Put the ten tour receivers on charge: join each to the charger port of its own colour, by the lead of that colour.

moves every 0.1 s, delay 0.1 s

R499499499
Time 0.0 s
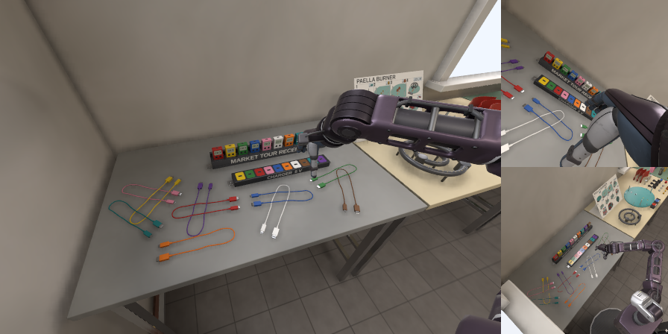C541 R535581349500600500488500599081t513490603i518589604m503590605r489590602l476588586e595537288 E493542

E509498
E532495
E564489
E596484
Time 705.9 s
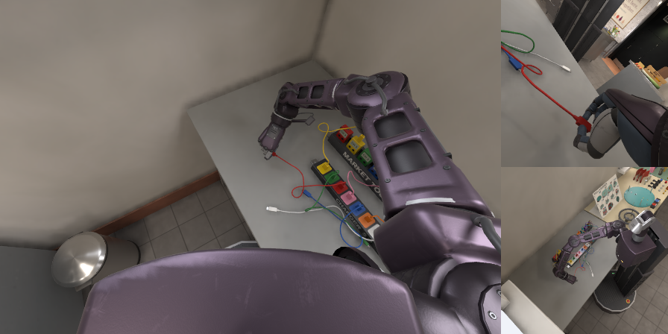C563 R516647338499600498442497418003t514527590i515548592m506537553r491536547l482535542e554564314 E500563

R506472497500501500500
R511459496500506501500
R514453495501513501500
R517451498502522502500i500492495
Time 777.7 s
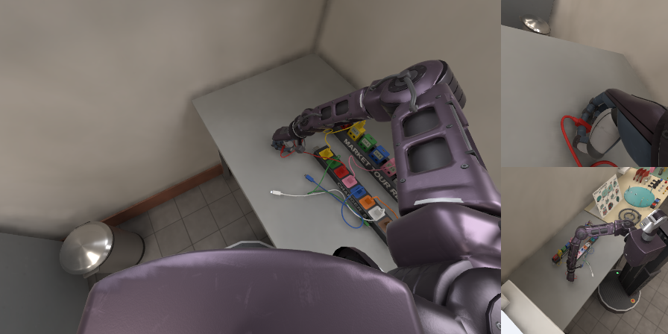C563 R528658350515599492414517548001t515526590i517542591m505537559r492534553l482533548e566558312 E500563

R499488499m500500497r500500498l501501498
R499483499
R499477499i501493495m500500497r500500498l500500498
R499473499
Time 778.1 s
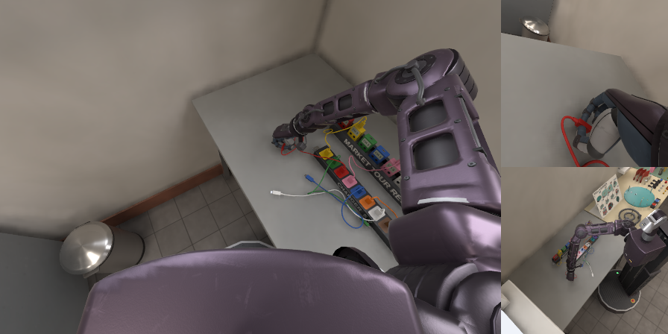C563 R528653350515599492414517548001t515526591i517542592m505537556r492534551l483534545e566554312 E500563

R499476499m500500498r500500498l500500498
R499486499
Rm500501498r500501498l500501499
R499499499
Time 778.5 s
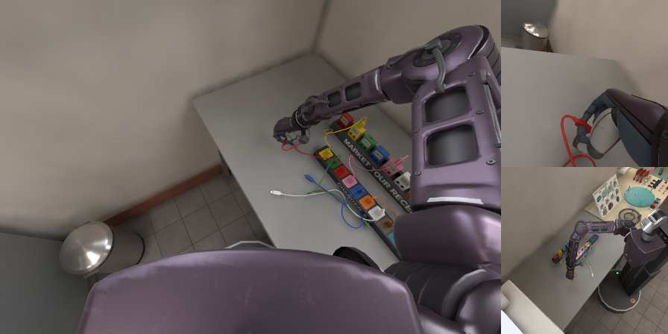C563 R528646350515599492414517548001t515526591i516542592m505537554r492534549l482533544e567547312 E500563

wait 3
Rr499501499l500501500
hold
hold
R502495501504505507500
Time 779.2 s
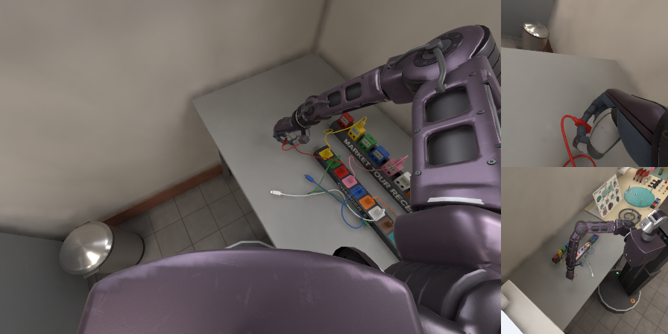C563 R528646350515599492414517548002t515526591i516542592m505538552r491535547l482535543e568547312 E500563

R505491503509510514500t500504497i502492494r500501500
R509487504514515520500
R510486505517518522500
R510485506519519522500
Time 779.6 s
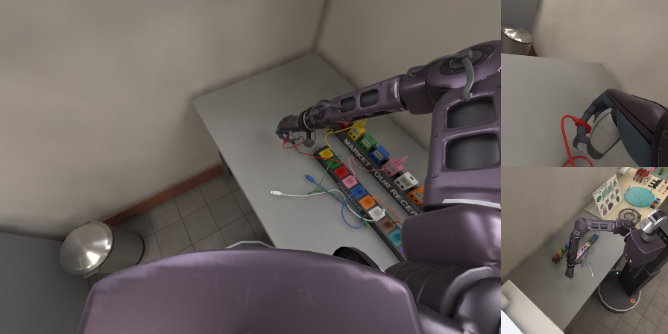C563 R529643351499600501419498559001t515526591i516542592m505538552r491536547l482535543e578550306 E500563

R512483507519519519500e538531463
R518477510514515510500e525508475
R524471514507510502500e512482491
R528467518501506495500e506466498
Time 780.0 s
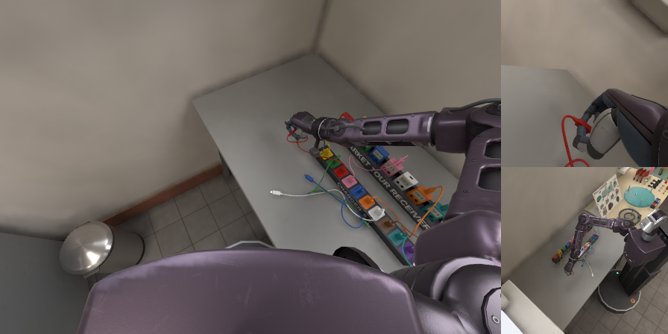C563 R534636355479594527440466572002t515526591i516542592m505538552r491536547l482535543e593558293 E500563

R530466519498505492500
R532465519497505491500
R532468517498504491500
R525476513498503493500
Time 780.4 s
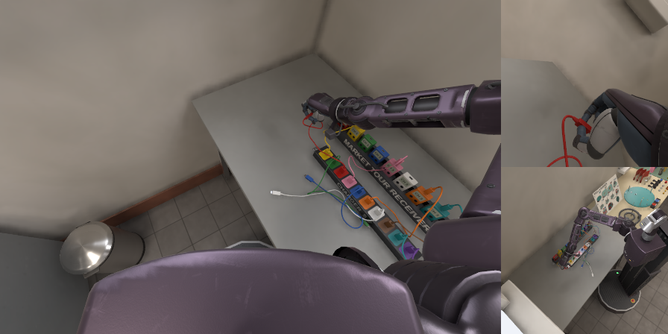C563 R546624363489595528443471577002t515526591i516542592m505538552r491536547l482535543e594544293 E500563

R516486507498502495500
R511491505499502496500e500492498
R510493505499502497500e502497497
R510493504499501498500e503498496
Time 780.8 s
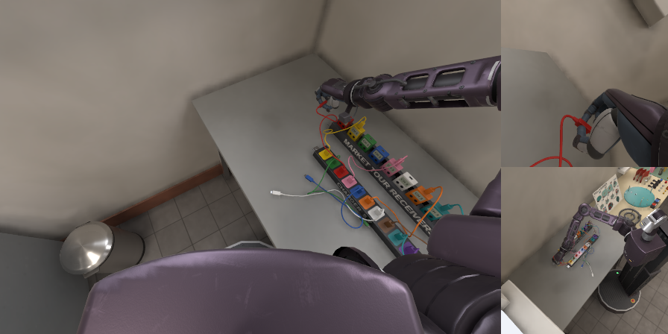C563 R555616367497596526444477579002t515526591i516542592m505538552r491536547l482535543e593536293 E500563

R510492504499501497500e502497497
R510492504500501497500e502497497
R511493504500502497500e501496498
R512495504499502497500e502498497
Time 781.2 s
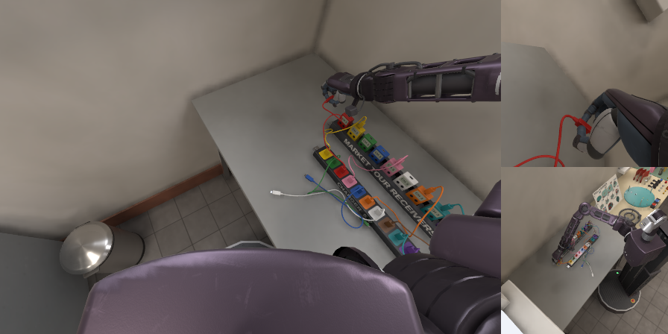C563 R559613369501597525444479580002t515526591i516542592m505538552r491536547l482535543e594535292 E500563

R513497504499502497500e502501498
R514497504499501497500e502501498
R514497503499501497500e503502497
R513497503499501497500e505506496
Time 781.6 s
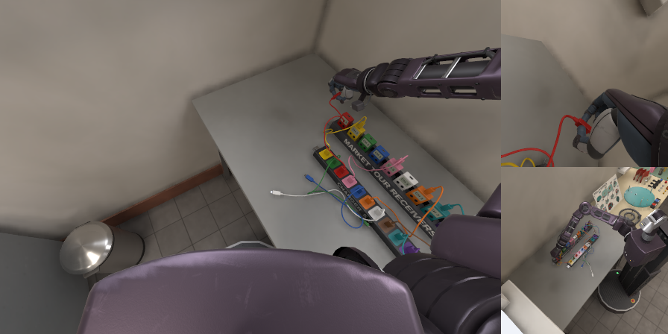C563 R565612371505597524446482582002t515526591i516542592m505538552r491536547l482535543e595534291 E500563

R514498503499501497500
R524501505498502495500
R538505508497504493500e511528491
R543514508497504492500e508532494
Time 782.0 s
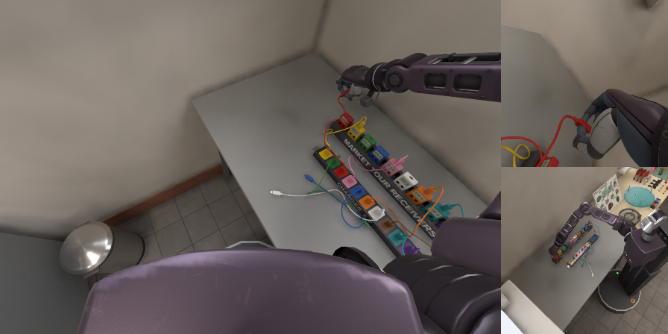C563 R572612372510597522446487583002t515526591i516542592m505538552r491536547l482535543e597538289 E500563

R542523505497504493500
R527533500499503495500
R511539496
R501534495
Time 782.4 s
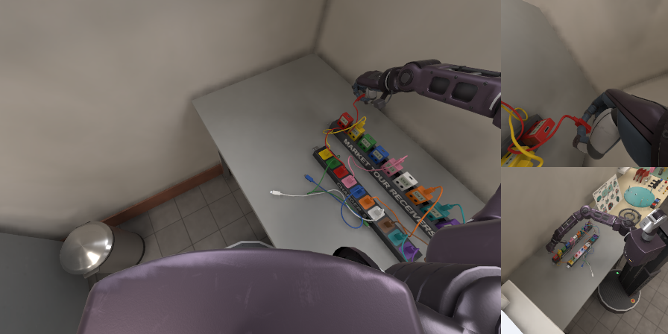C563 R588621374519597517450495586002t515526591i516542592m505538552r491536547l482535543e598550288 E500563

R499525496t499504498
R498513498500500500500
hold
hold
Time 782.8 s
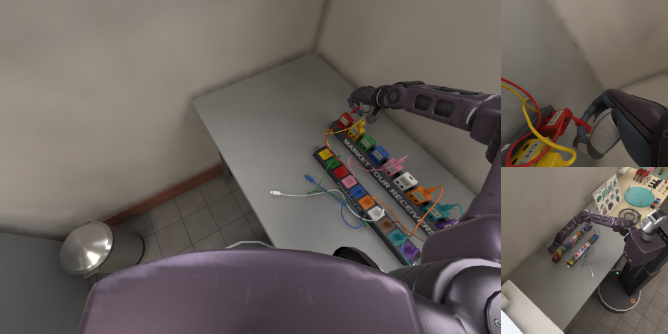C563 R588632373520596517450495587002t514526591i516542592m505538552r491536547l482535543e597556290 E500563

hold
hold
R499502499
R498505499t499503498i502493495
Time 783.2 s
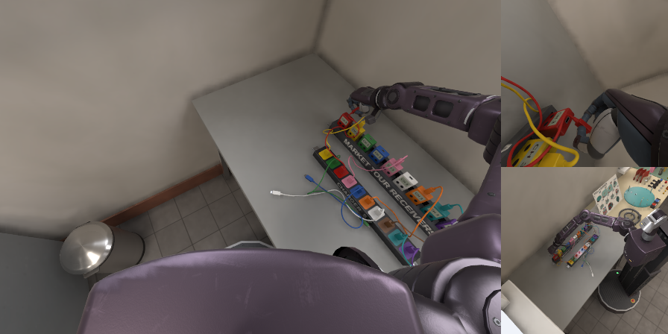C563 R588632373520596517450495587002t514526591i516542592m505538552r491536547l482535543e597556290 E500563

R498507499t499502498
R499506499t499501499i501494496
R500504499t499500499
R500504499i501495496m500500501
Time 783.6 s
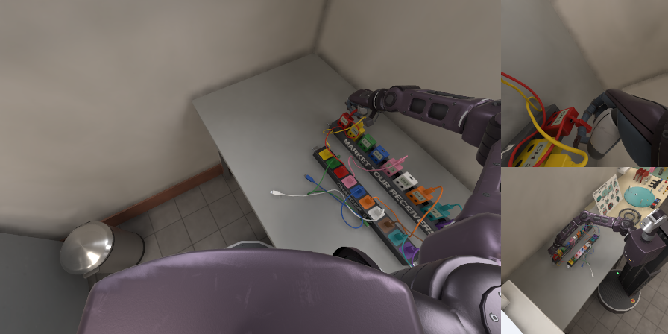C563 R588635373520596517450495587002t514526591i518542591m505538552r491536547l482535543e596558290 E500563

R499504499i499497498
R497504498r500500501l500500501
R496504498t501501499m500500501
R496503497r500499501
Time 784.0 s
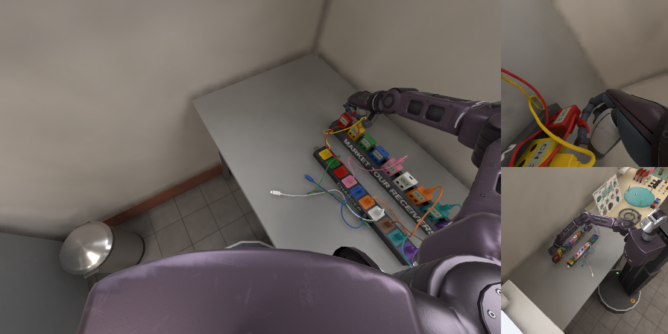C563 R588636373520596517450495587002t513525590i518541591m505538553r491536548l482535543e596560290 E500563

R497502498m500499501l501499501
R497502498
R497503498m500500501
R496503497m500500501
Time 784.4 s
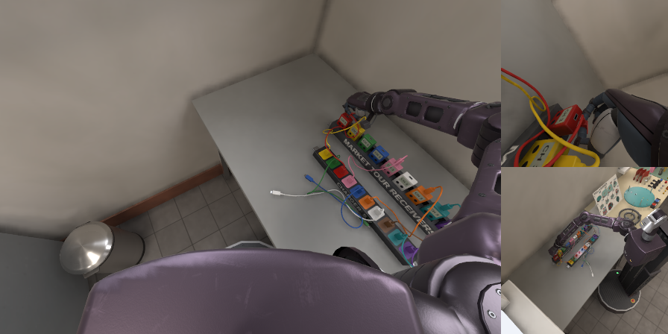C563 R588637373520596518450494587002t513525590i517541591m505537555r491535549l482534544e595560291 E500563

R496503497
R496504497
hold
hold
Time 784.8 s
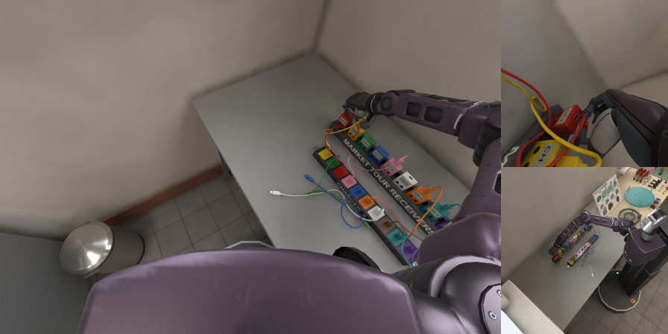C563 R587637373520596518451494587002t513525590i517541591m505537555r491535549l482534545e595559290 E500563

R501494500498499501500t502502499i500497498r500500501
R504485502495499506500t502505498i500494496
R498478499490500516500t502506497i501493495m500500499r500501499l500501499
R487478493486500526500t501505498i500493496m500501498
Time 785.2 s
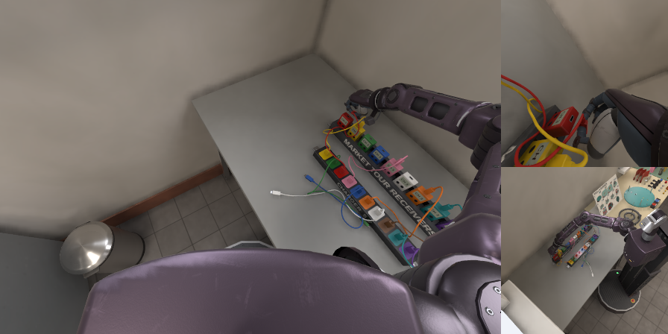C563 R588634373514598513451495587001t514525591i517541591m505537555r492535549l482534545e596560289 E500563

R476486488484500531500i501493495r500501498
R472497486484500530500t501505497i502492495l500500499
R479510489489500520500t501506496i502491494m500500499
R489517494494499510500t501509496i502490494
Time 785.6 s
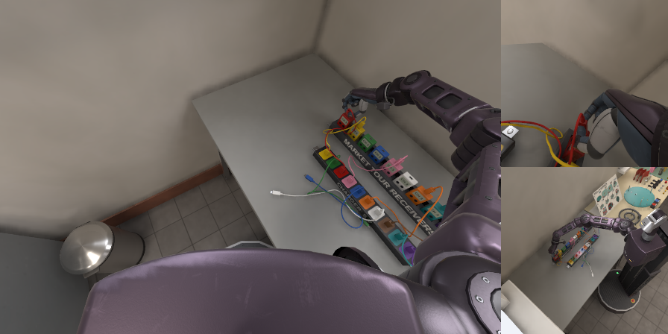C563 R578630369475597493453495588002t515525591i516542591m505538553r492536548l482535543e594565291 E500563

R498514498498500502500
R503506501501500498500
R505498502504500492500
R505495503507500487500t501510495i502489493e513485493
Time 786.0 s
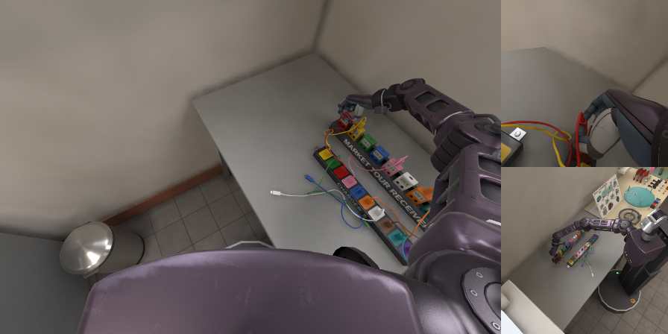C563 R578635368475596492452495588002t515525591i516542592m505538553r492536547l482535543e590569292 E500563

R506493503509500484500
R507495502510500483500
R505496502509500484500
R503497501508500487500
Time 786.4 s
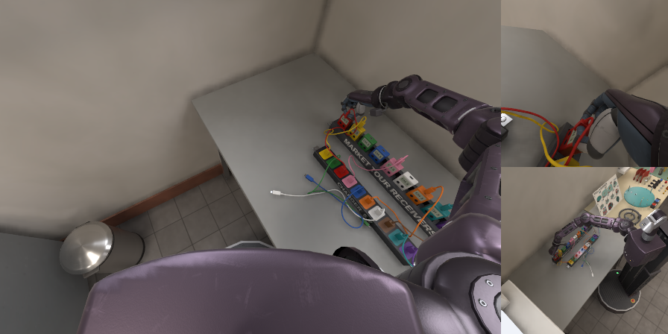C563 R581633370494600502451495587002t515525591i516541592m505538553r492536547l482535543e595564290 E500563

R501498501505500492500
R499499500
R497498498
R496496497
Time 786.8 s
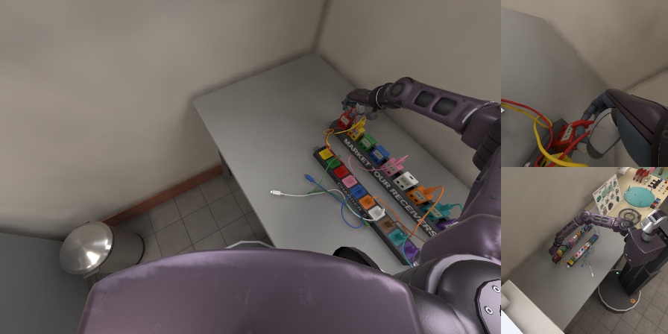C563 R582632371503600508451495587002t515525591i516541592m505538553r492536547l482535543e597560289 E500563

R497493498499500501500
R498490499499500503500
R499492499
R499496499499500501500
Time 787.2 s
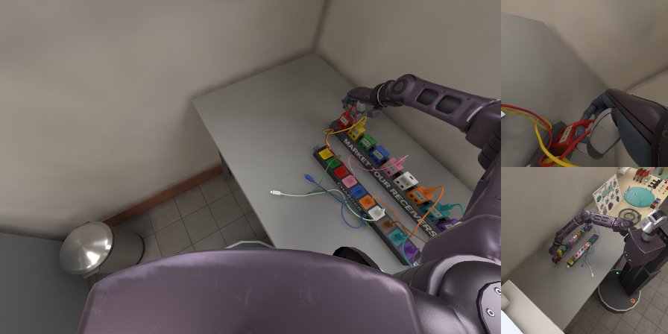C563 R582630370501600507451494587001t515525591i516541592m505538553r492536547l482535543e598559288 E500563

hold
hold
hold
hold
R501497498503509501500
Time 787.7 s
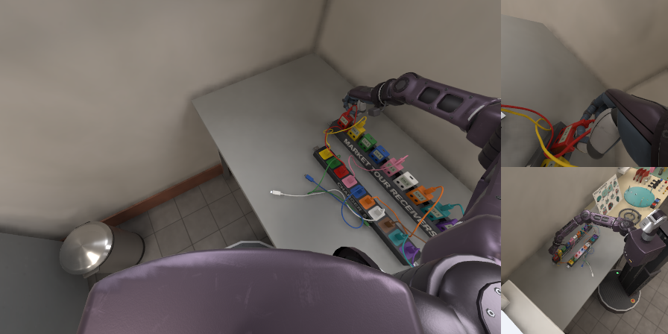C563 R582629370501600506451495587001t515525591i516541592m505538553r492536547l482535543e597559288 E500563

R502496499505519502500t501515492i503486488e505479497
R501494498506522503500t502519490i504483485e501469504
R500494498504517502500
R499496497502512502500t502519489
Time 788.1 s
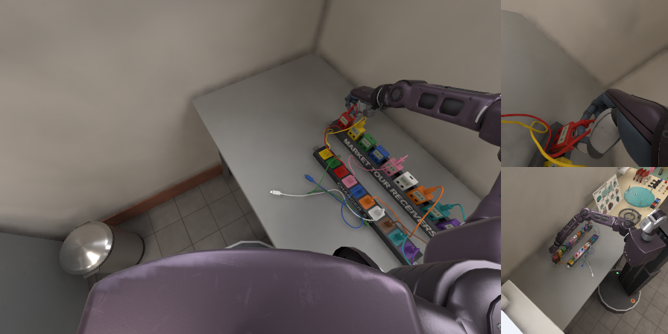C563 R582628371501599511469489594001t515526591i516541592m505538553r492536547l482535543e598552288 E500563

R500498498501510501500
R499499497501510501500e507508492
R502497498502510500500
R500497499501510500500
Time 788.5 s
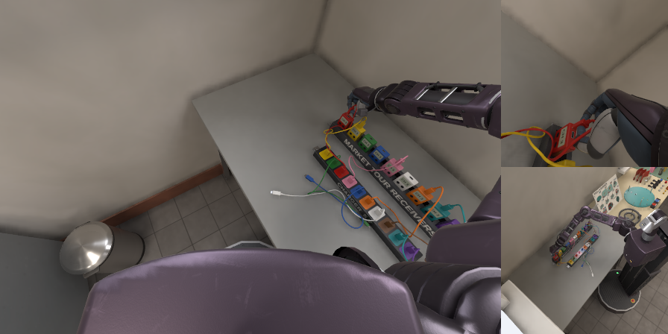C563 R583627370501599514484487598001t514526591i516542592m505538553r492536547l482535543e599549288 E500563

R500497499501515500500
R502496499501524500500
R503495499502530501500
R504495499501533501500
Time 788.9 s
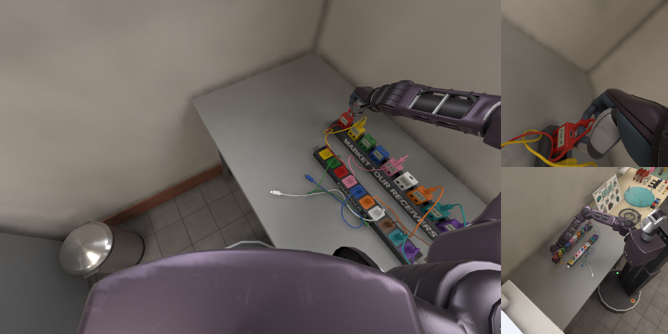C563 R583626370503599514504485599001t514526591i516542592m505538553r492536547l482535543e601553285 E500563

R502497499499533501500
R502500499498533501500
R502502499497533502500
R502503499497533503500e481502521
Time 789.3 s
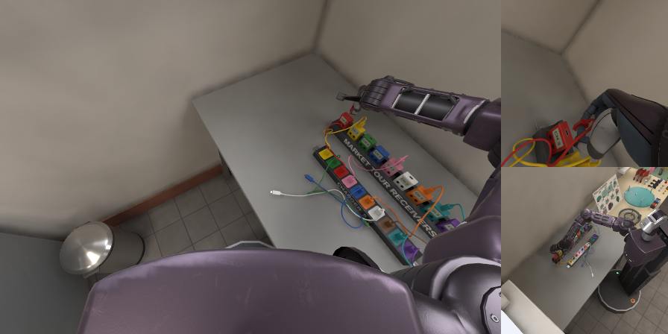C563 R585625370508599512547486587001t514526591i516542592m505538553r492536547l482535543e598557288 E500563

R502503499497533504500
R503503499497532504500
R502502499498524503500e484502515
R500501499499512502500
